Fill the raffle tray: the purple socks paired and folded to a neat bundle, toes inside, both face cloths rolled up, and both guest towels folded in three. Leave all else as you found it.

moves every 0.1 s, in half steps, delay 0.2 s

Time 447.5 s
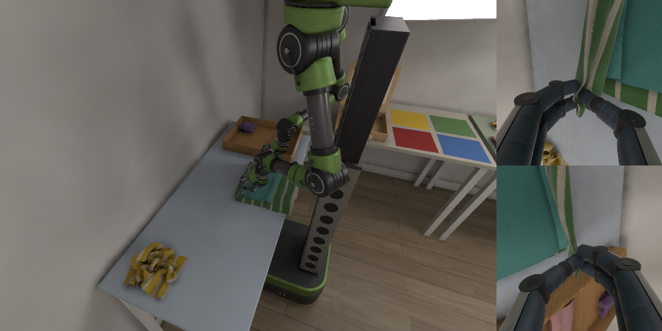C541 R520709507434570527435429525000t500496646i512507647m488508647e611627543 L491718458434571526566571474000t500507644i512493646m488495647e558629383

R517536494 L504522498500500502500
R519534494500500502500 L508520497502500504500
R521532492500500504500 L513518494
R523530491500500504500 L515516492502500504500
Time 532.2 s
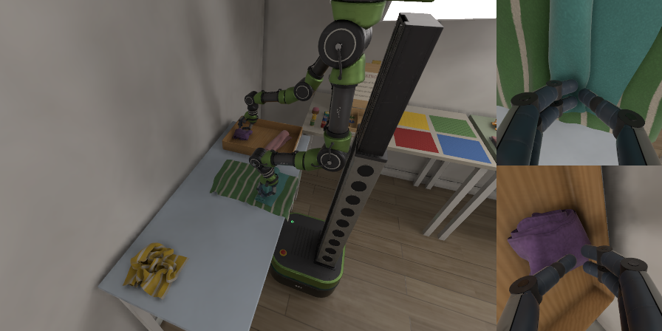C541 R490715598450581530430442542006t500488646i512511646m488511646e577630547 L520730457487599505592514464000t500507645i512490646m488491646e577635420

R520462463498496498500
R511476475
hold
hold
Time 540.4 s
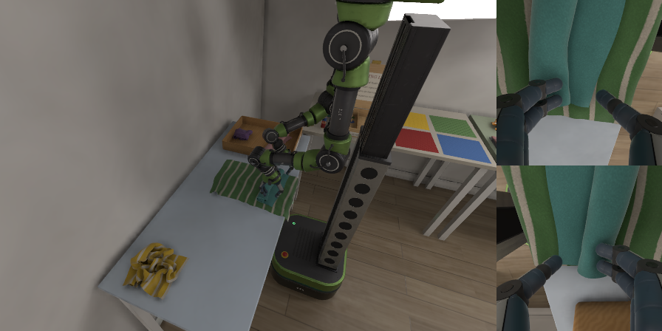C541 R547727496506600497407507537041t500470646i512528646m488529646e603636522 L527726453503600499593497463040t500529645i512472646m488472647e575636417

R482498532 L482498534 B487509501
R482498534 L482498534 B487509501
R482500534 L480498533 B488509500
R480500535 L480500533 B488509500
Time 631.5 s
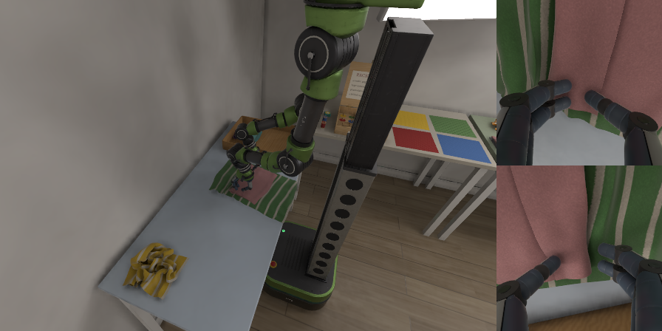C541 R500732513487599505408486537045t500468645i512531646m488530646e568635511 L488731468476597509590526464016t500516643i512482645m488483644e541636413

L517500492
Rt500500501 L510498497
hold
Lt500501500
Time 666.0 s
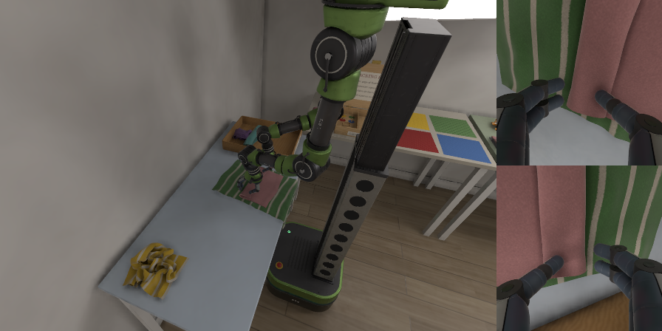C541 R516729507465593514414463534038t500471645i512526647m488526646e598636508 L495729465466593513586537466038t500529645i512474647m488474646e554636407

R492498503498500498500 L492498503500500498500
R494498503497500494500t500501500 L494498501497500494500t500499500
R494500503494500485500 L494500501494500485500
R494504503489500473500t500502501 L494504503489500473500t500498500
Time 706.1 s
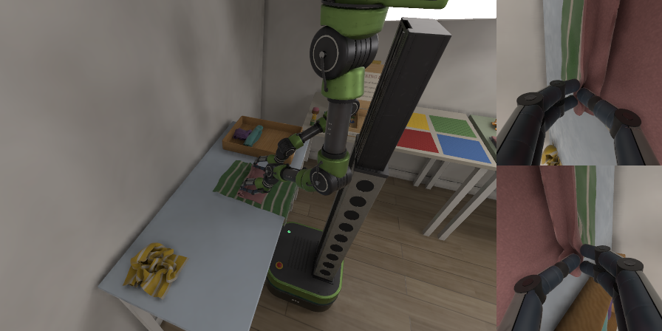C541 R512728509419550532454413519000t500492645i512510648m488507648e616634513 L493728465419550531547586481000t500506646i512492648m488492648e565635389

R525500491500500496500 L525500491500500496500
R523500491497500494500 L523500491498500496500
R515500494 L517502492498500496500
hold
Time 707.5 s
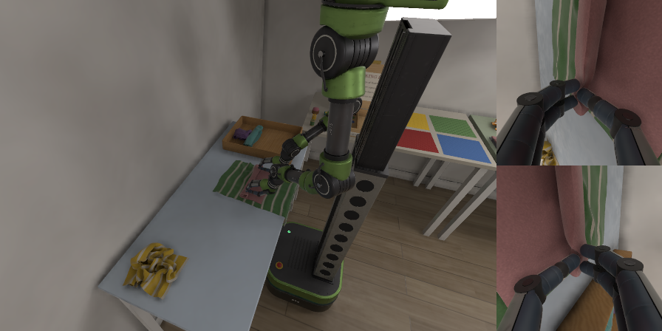C541 R520729506422555531449416520000t500492645i512510648m488507648e620633516 L501728462422555531551584480000t500506646i512492648m488492648e566634385

R519508494497500492500 L519506494497500492500
R517506494497500492500 L515506494497500492500
R511504495497500494500 L512504497497500492500
hold
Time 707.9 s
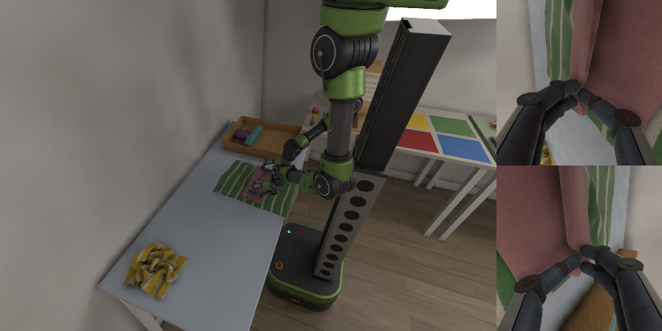C541 R523730505425558530446419521000t500492646i512510648m488507648e621633517 L504730461425558530554581479000t500506646i512492648m488492648e566633383

hold
hold
hold
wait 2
L498500498
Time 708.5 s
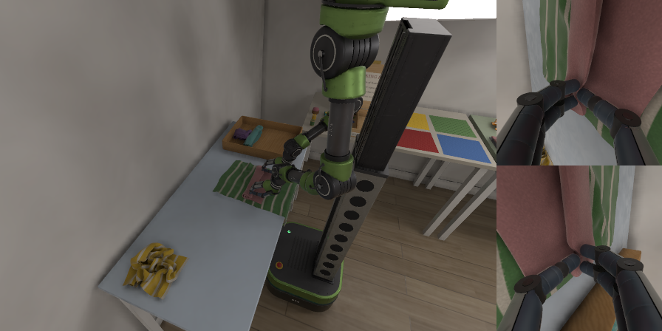C541 R524730505425560530444420522000t500492646i512510648m488507648e621633517 L505730460426560529556580478000t500506646i512492648m488492648e566633383

hold
hold
L500500500
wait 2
R500500502497500494500t500515493i500486494m500487494 L500500500498500496500t500484492i500513494m500514494
R498500504497500488500t500504497i500496497m500498497 L498498500497500490500t500496496i500503497m500503497
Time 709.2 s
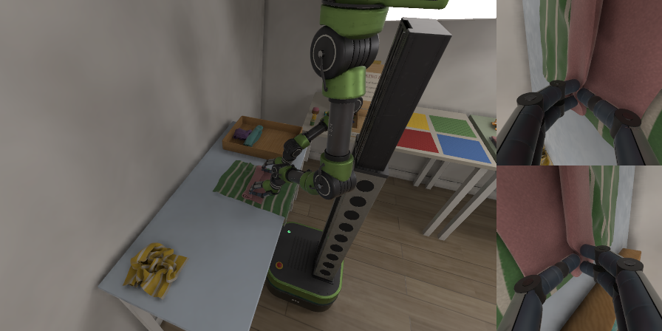C541 R524730505425560530444420522000t500492646i512510648m488507648e621633517 L505730460426560529556580478000t500506646i512492648m488492648e566633384

R496498504494500483500t500491499i500507498m500509498 L498498500494500485500t500510499i500491499m500492499
R498496502492500479500t500486500i500511499m500513499 L500496500492500481500t500515499i500488499m500488498
R498496500489500475500t500485501i500512499m500513500 L500496502489500475500t500516500i500487500m500487499
R498496500489500471500t500492501i500507500m500507501 L500496502489500471500t500509500i500492500m500492500
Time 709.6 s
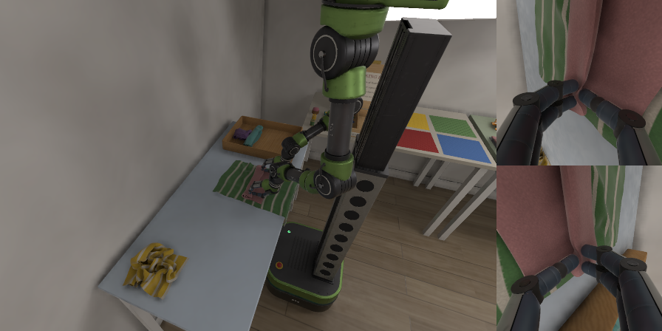C541 R523730505431567528438426524011t500486645i512514646m488514646e620633515 L504730460431567527562575476010t500514645i512486646m488486646e567634385

R500498500486500465500t500498500i500502500 L500498500486500465500t500503500i500497500m500497500
R502500500485500459500 L502498500485500459500
R502498498483500458500 L504498500483500458500
R502498496483500456500 L504498502483500456500
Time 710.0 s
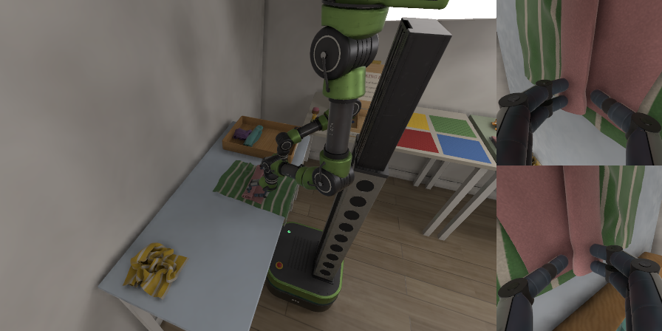C541 R524730505445581522425441530026t500478645i512521646m488521647e616634511 L505730460445581522575559470026t500522645i512479646m488479646e566635391

R502498496483500456500 L504498502483500456500
R502498496483500456500 L504498502483500456500
R500496496483500456500 L504496502483500456500
R500494498483502456500 L504496502483500456500
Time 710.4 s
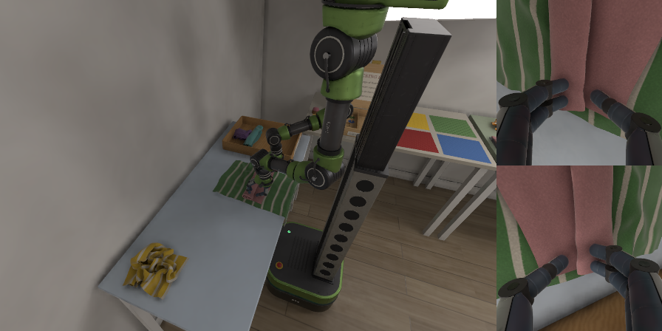C541 R525730504468594512413466534025t500478645i512521646m488521647e605636508 L506730460468594513587535465025t500522645i512479646m488479646e561636400

R500494498483502456500 L502494502483500456500
R498492498485500457500 L500492502483500458500
R498494498488500469500 L500492502489500471500
hold
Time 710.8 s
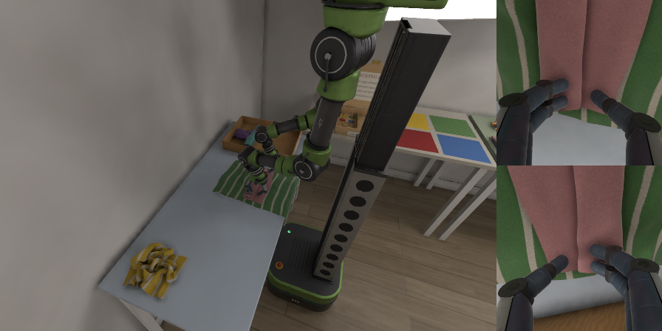C541 R525730504493600503407492537025t500478645i512521646m488521647e591636508 L507730460493600503593508463025t500522645i512479646m488479646e551636410

L504498498497500494500
hold
hold
hold
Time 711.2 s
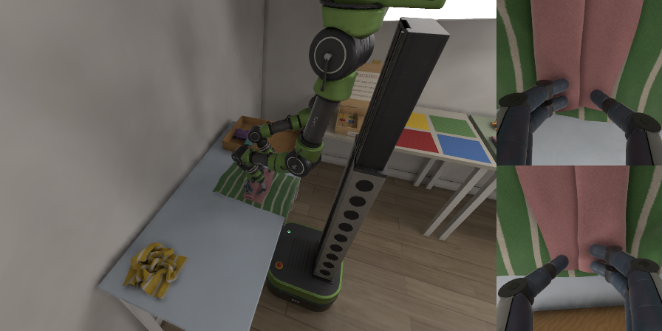C541 R525729504500600500407500537025t500478645i512521646m488521647e586636508 L507729460500600500593500463025t500522645i512479646m488479646e548636413

hold
R498490502499500494500 L496492502497500494500
R494482503497500488500 L492482503494500487500
R483478506495502489500 L485480506494498487500
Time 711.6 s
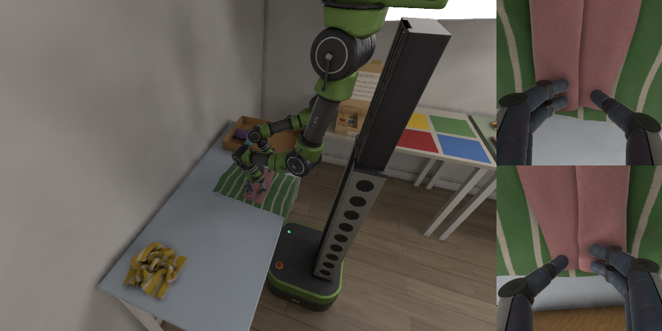C541 R525729504501600500407501537025t500478645i512521646m488521647e586636508 L507729460501600500593499463025t500522645i512479646m488479646e547636414

R473482509495504493500 L477482509495496489500
R463488512495504494500 L469490514497494490500
R459494515497504492500 L462496516497496490500
R455504515494498485500 L462504516494500485500
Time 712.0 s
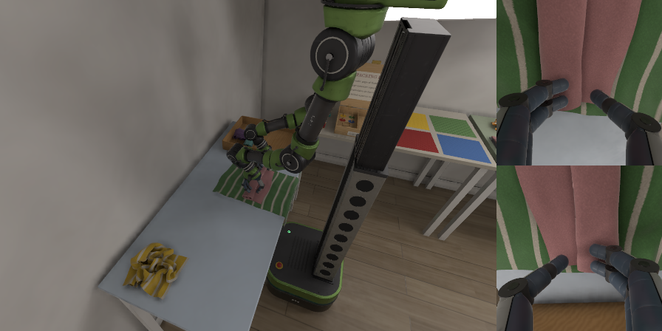C541 R521726505507600497408507539025t500478645i512521646m488521647e579635509 L503726462508600497593491465025t500522645i512479646m488479646e541634418

R457512515493494477500 L464512516492504481500
R461518514494494479500 L469518514492506483500
R469520512494498485500 L477520509494504487500
R481522506 L487522506
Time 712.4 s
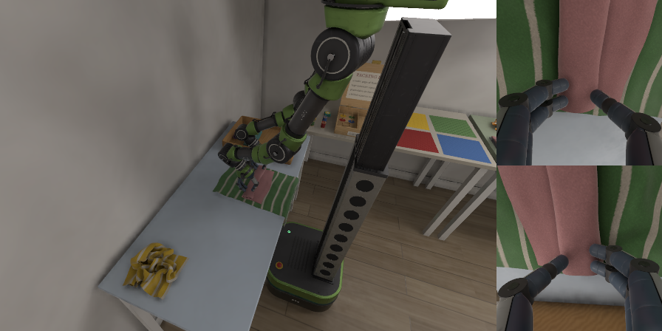C541 R513728508517598493409519536025t500478645i512521646m488521647e560629511 L497728465518598493591481464025t500522645i512479646m488479646e527628429

R492518503 L498520502498500496500
R502512500 Lt500496499i500503499m500503500
Lt500492498i500506499m500506499
Lt500491497i500507498m500507498
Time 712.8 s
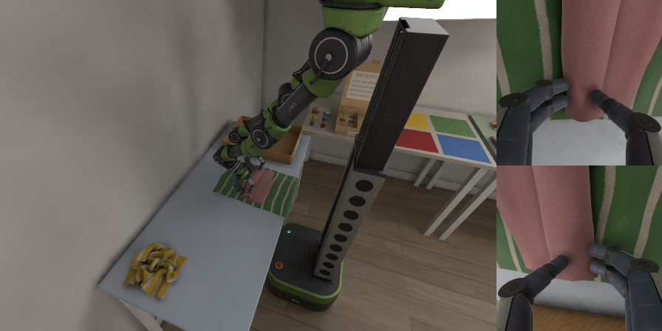C541 R511732509521597492409522536025t500478645i512521646m488521647e546621513 L495732466521597491590477464024t500521645i512480646m488480646e516621438

L502498498t500494499m500505499
Lt500498500i500503500m500502500
Lt500501501i500501501m500500501
Li500500501m500499501
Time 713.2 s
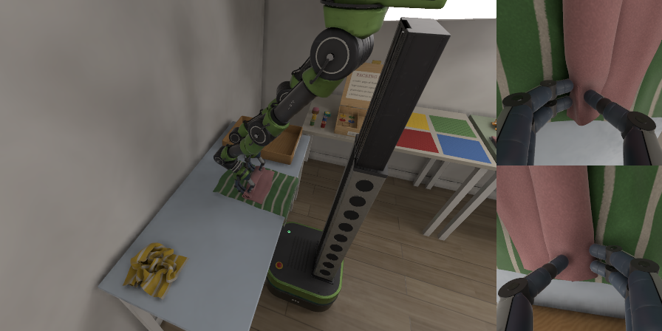C541 R511732509521598492409522536025t500478645i512521646m488521647e545621513 L496732466521597491590477464012t500514643i512485645m488485645e515620439

Lt500501501
Lt500501501
R504496498 Lt500501501
hold
hold
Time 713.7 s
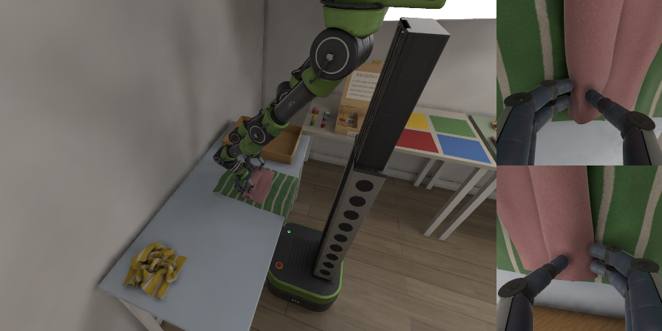C541 R511732509520598492409522536025t500478645i512521646m488521647e545621513 L495732465521597491590477464014t500516645i512484646m488484646e515620439

R504496500 Lt500501500
hold
hold
R504498500
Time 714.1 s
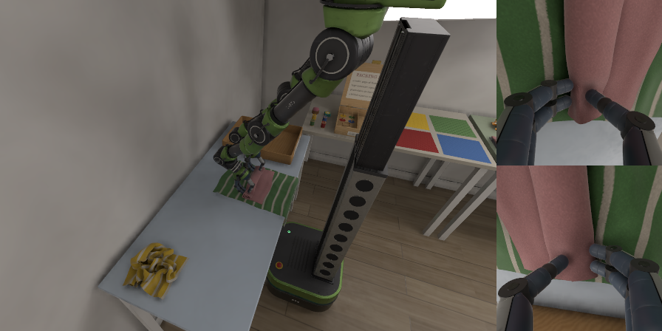C541 R511732508520598492409522536025t500478645i512521646m488521647e546622513 L495732465521597491590477464015t500516645i512484646m488484646e515620439

Rt500505500i500495500m500494500 L504496498t500497500i500502500m500502500
R504498500500500502500 L506494497502500504500t500492497i500506498m500506498
R506496497502498504500i500495500m500494500 L509490495505500506500t500487494i500511496m500510496
R510496497t500505500i500495500m500494499 L511490495505500506500t500487494i500511496m500511496
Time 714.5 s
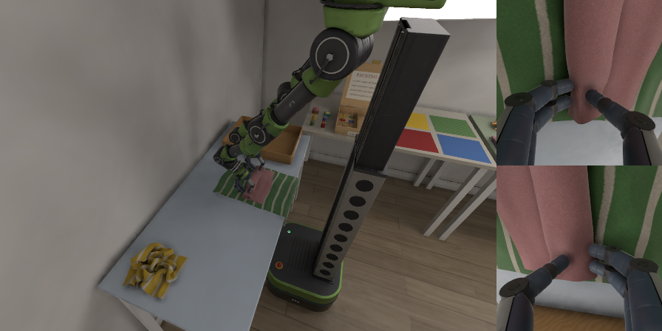C541 R511732509520598492409522536019t500481645i512518647m488517647e547622513 L495732465521597491591477464011t500514644i512486646m488485646e516621438

R511494495503500508500t500505500i500495500m500494499 L511492495503500508500t500490496
R511494495503500512500t500505500i500495500m500494500 L510496497503500512500
R514496496506500517500t500505500i500495500m500495500 L508498497506500517500
R514496496508500521500t500505500i500495500m500494500 L508496497508500521500i500506498
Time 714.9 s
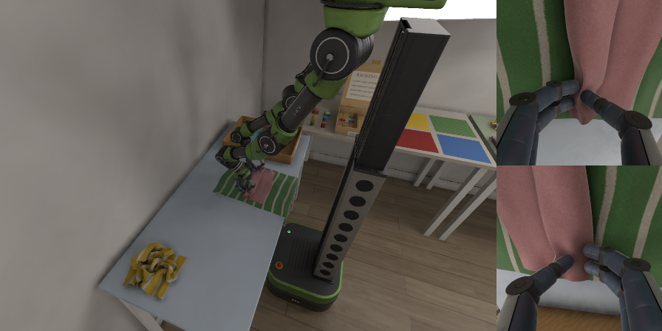C541 R512731508516598494408518536009t500486646i512512647m488512647e555627512 L497731465516598493591482464002t500510642i512491644m488489645e525627431

R514496496511500525500t500506500i500495500m500493499 L507496495511500525500m500509497
R513494494511500529500t500506500i500494500m500492499 L507496495511500529500i500507498
R511494495512500531500t500507500i500494500m500492499 L507496495512500531500
R510496497512500531500t500507499i500494500m500492499 L506496497512500531500t500491497
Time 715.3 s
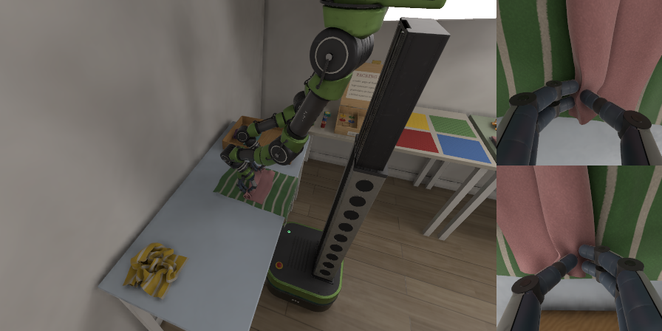C541 R513731508503600499407503536000t500491646i512507647m488509648e571633509 L497731465503600499593497463002t500509642i512491644m488489645e537633422

R506498499509500525500t500505498i500496499m500494498 L504496498511500525500t500491496
Rt500513494i500491496m500489495 Li500508497
Rt500518490i500486493m500484492 Lt500490496m500510496
Rt500520490i500485493m500483492
